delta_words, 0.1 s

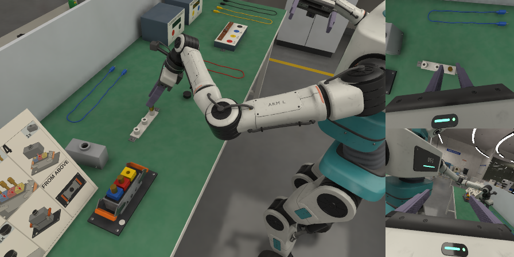R 439 445 985, -39 7 -92, -91 -14 38, 128. L -121 677 803, -48 88 4, 8 0 100, 39. Base. Camera 753, 3 71 70, 100 -4 0

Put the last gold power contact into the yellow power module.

R right 0 L right 1 down 15 away 1 tipaway 0 B500500500
